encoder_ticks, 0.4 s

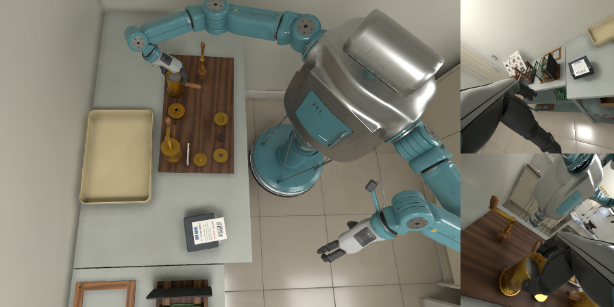R joints 78 62 -66 50 106 -115 -131, 419 -508 126, -1 1 -100, -55 83 1, 51, tips 15 13 125, 21 79 125, 3 79 125. L joints 127 69 -90 126 84 -86 57, 441 279 337, 0 0 -100, -100 0 0, 96, tips 15 12 123, 21 -106 124, 4 -106 125. Torso joints 298. Base. Camera 725 49 1142, -25 -17 -95, -76 65 9
2935,2754,1293,2618,3258,734,555,51,15,13,125,21,79,125,3,79,125,3498,2832,1028,3481,3006,1065,2699,96,15,12,123,21,-106,124,4,-106,125,298,0,0,2048

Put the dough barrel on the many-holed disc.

2988,2744,1196,2600,3272,738,493,37,17,49,116,20,56,120,4,65,121,3499,2834,1029,3481,3007,1065,2698,96,15,12,123,21,-106,124,4,-106,125,297,0,0,2048
